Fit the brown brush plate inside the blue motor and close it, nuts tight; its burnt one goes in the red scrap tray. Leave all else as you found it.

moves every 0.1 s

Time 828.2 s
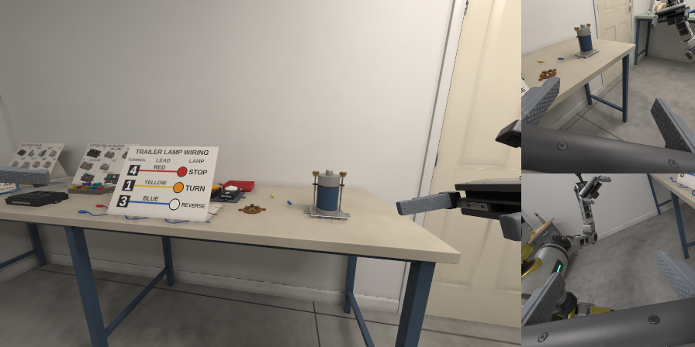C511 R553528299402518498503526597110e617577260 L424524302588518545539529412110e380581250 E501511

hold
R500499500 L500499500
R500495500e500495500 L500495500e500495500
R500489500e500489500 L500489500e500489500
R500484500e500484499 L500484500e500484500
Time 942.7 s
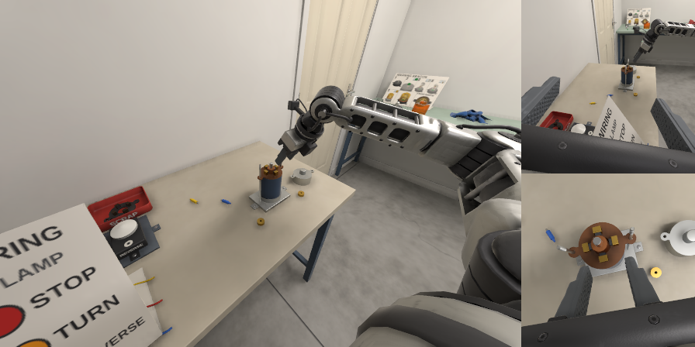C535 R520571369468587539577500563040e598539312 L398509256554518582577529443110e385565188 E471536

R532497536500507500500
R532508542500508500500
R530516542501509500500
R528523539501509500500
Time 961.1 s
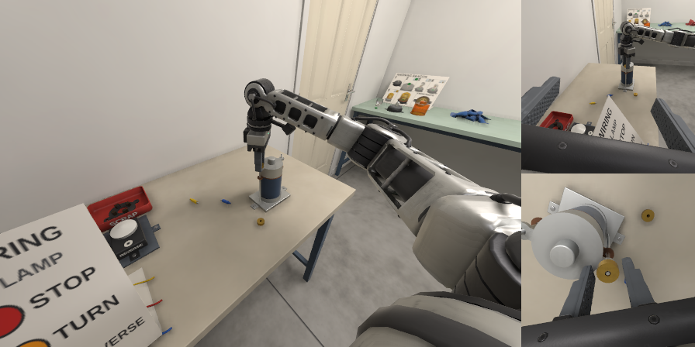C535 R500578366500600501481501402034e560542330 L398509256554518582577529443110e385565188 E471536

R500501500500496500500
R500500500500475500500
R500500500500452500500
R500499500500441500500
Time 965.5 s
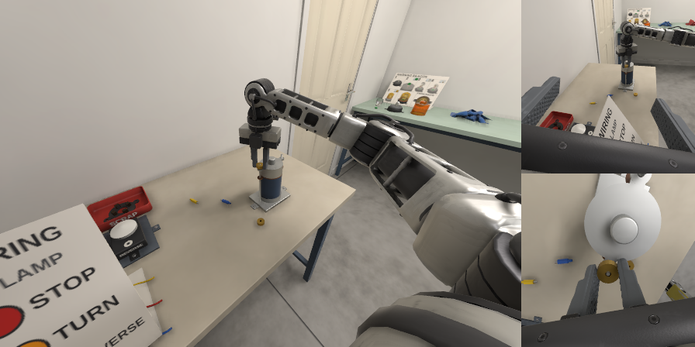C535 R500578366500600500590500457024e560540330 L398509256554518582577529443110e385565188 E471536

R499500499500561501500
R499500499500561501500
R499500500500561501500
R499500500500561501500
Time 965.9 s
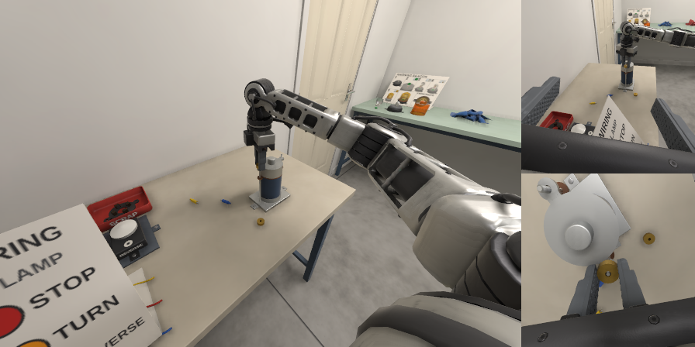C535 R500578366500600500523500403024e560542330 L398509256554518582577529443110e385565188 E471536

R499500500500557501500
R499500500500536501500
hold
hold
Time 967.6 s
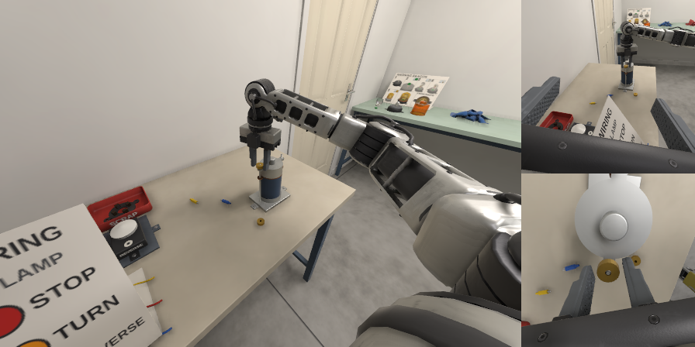C535 R500578366499600501592501460035e561541330 L398509256554518582577529443110e385565188 E471536

R500500500500439499500
R500500500500439500500
R500500500501439500500
R500500500501439500500
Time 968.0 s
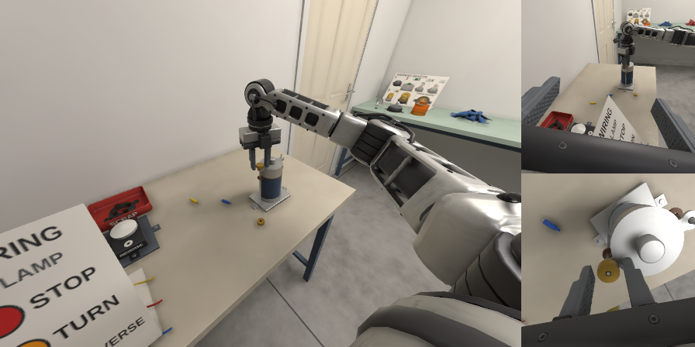C535 R500578366500600501588500547035e561540330 L398509256554518582577529443110e385565188 E471536

R500500500500439500500
R500500501500440500500
R500500501500440500500
R500500500500439500500
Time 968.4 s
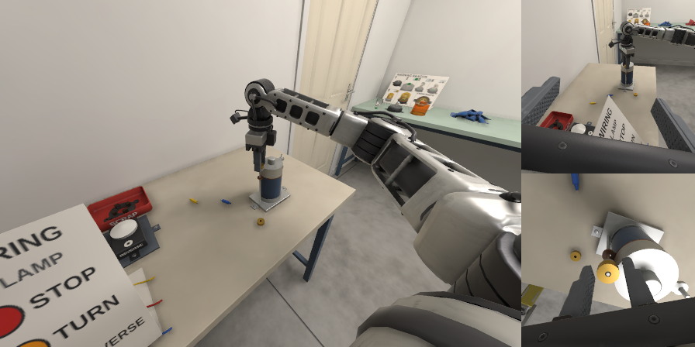C535 R500578366499600500519500598035e561539330 L398509256554518582577529443110e385565188 E471536

R500500500501439500500
R500500500501439500500
R500500500500439499500
R500500500500439499500
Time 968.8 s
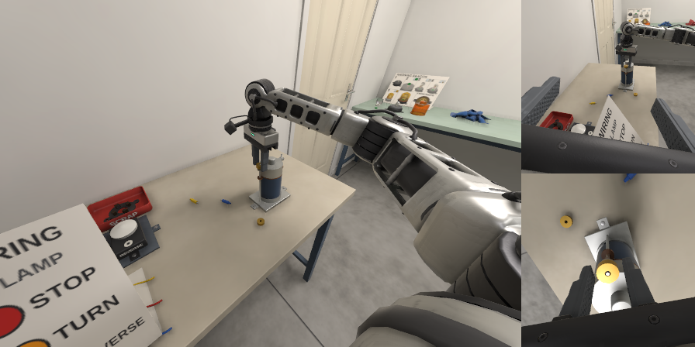C535 R500578366500600500435499576035e561538330 L398509256554518582577529443110e385565188 E471536

R500500499500439500500
R500500500500439500500
R500500500500453500466
R500500500500477500500
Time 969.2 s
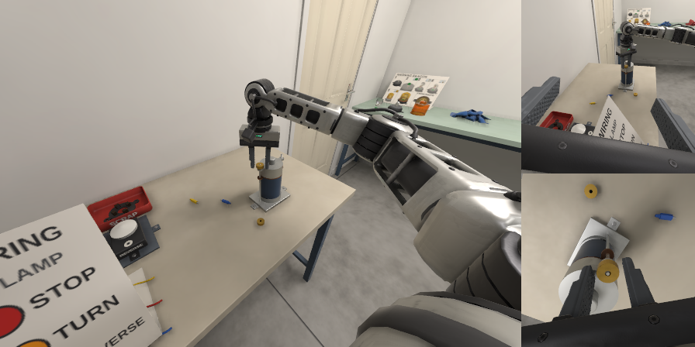C535 R500578366499600500400499504026e561537330 L398509256554518582577529443110e385565188 E471536

hold
R500500500500499500500
R500500500500513500500
R500500500500537500500
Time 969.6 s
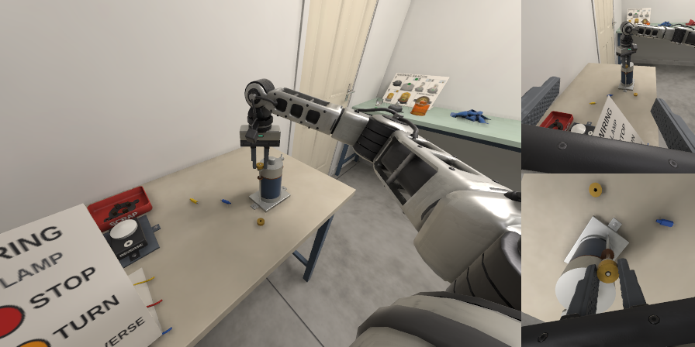C535 R500578366500600500400500505024e561537330 L398509256554518582577529443110e385565188 E471536

R500500500500555500500
R500500500500560500500
R500500500500561500500
R500500500500561500500
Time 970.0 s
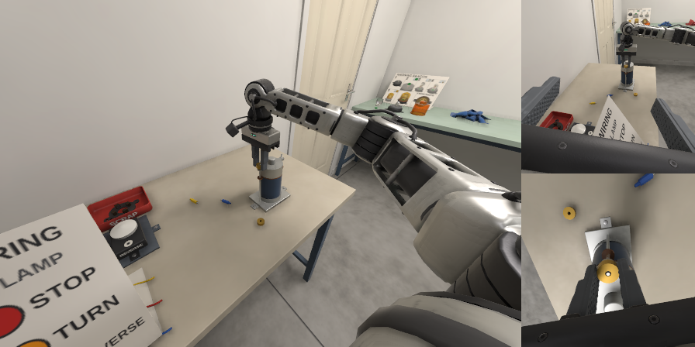C535 R500578366500600500437500578024e561538330 L398509256554518582577529443110e385565188 E471536

R500500500500561501500
R500500500500561501500
R500500500500561501500e502497500
R500500500500561500500
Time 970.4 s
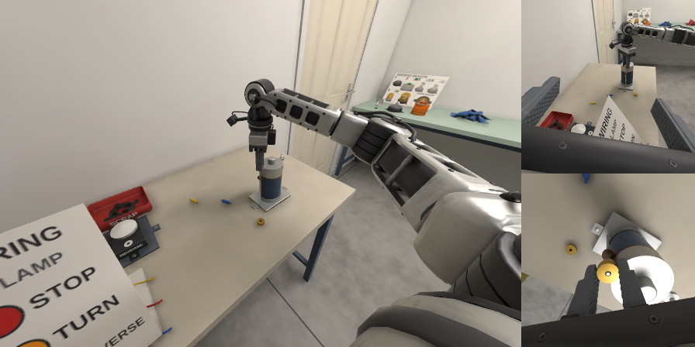C535 R500578366500600501522500598024e561538330 L398509256554518582577529443110e385565188 E471536

R500500500500561500500
R500500500500561501500
R500500500500561501500
R500500500499561501500
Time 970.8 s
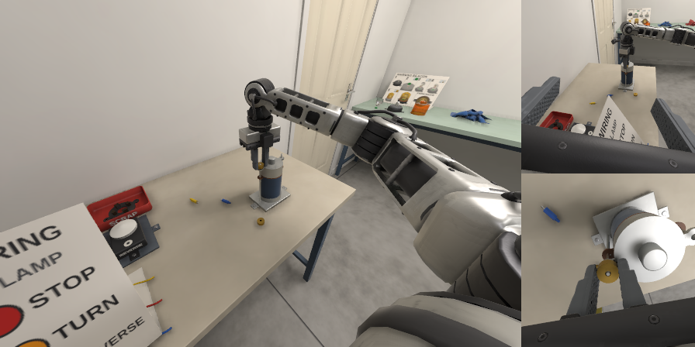C535 R500578366500600501590500544024e561538330 L398508256554518582577529443110e385565188 E471536

R500500500499561501500
R500500500500561501500
R500500500500561501500
R500500500500561501500
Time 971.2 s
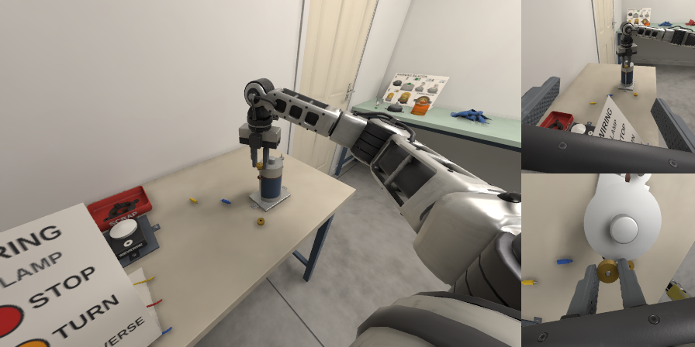C535 R500578366500600501590500457024e561540330 L398508256554518582577529443110e385565188 E471536

R500500500500561501500
R500500500500561501500
R499500500500561501500
R499500500500561501500
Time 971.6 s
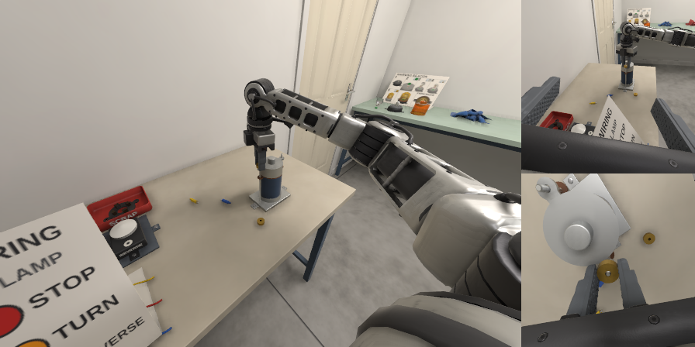C535 R500578366500600500522500403024e560541330 L398508256554518582577529443110e385565188 E471536

R500500500500548501500
R500500500500524501500
hold
hold
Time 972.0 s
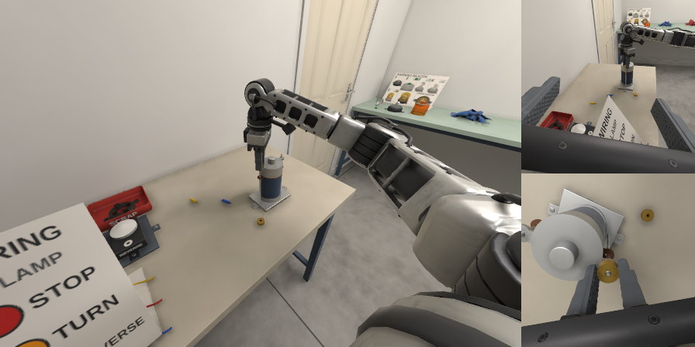C535 R500578366500600500479500402024e560542330 L398508256554518582577529443110e385565188 E471536

R500500500500500500510
hold
hold
hold
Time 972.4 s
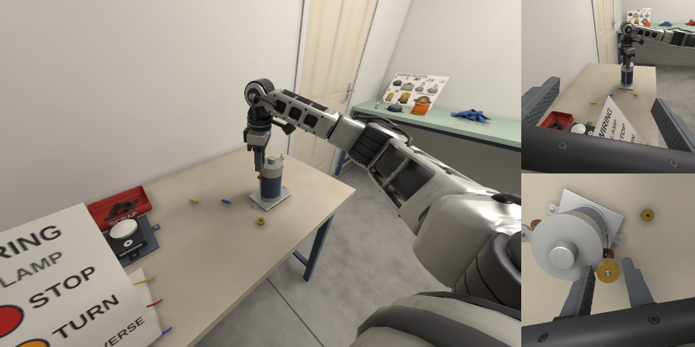C535 R500578366500600500479500402034e560542330 L398508256554518582577529443110e385565188 E471536

R500500500500496500500
R500500500500476500500
R500500500500455500500
R500500500500445500500
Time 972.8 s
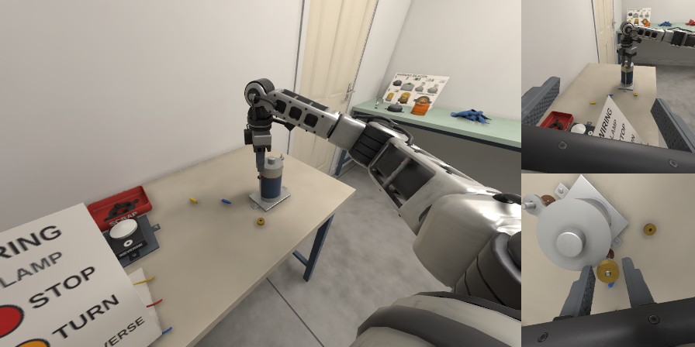C535 R500578366500600500523500403034e560541330 L398508256554518582577529443110e385565188 E471536

R500500500501443500500
R500500500501442500500
R500500500500442500500
R500500500500443500500
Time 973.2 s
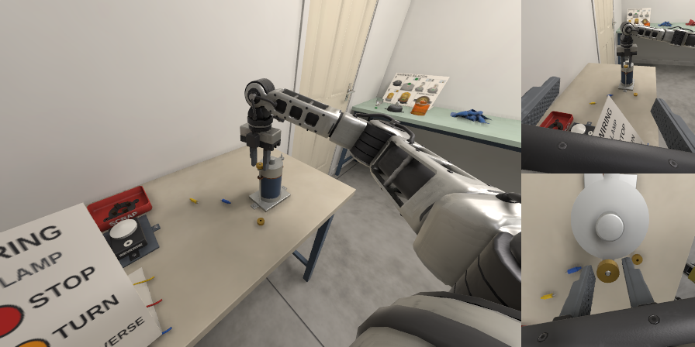C535 R500578366499600500588501453034e561540330 L398508256554518582577529443110e385565188 E471536

R500500500500443500500
R500500500501442500500
R500500500501442500500
R500500500500443499500
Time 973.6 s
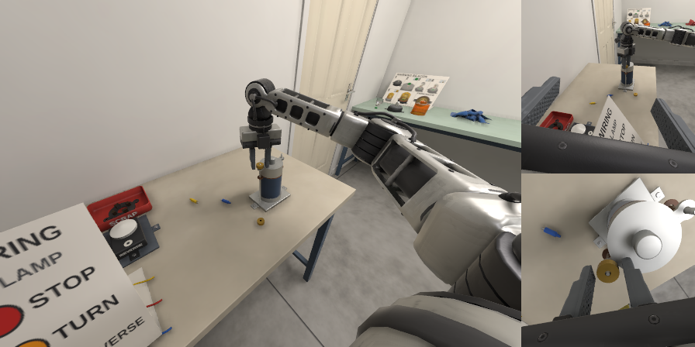C535 R500578366499600501594500535034e561539330 L398508256554518582577529443110e385565188 E471536

R499500500500443499500
R499500500500443500500
R500500500500443500500
R501499500501442500500
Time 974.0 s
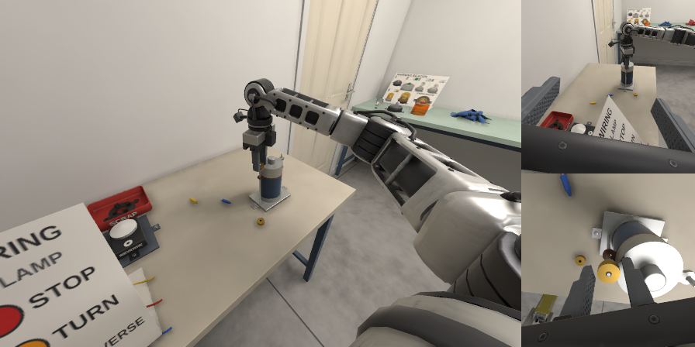C535 R500578366500600500536500593034e561538330 L398508256554518582577529443110e385565188 E471536

R500499500501442500500
R500500500500443500500
R500501500500443500500
R500500500500442500500
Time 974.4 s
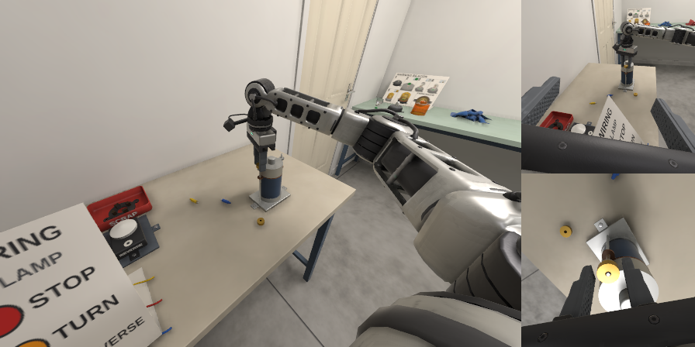C535 R500578366499600501454499589034e561538330 L398508256554518582577529443110e385565188 E471536

R500500500500442499500
R500500500500443499500
R500500500500443500500
R500500500500442500500
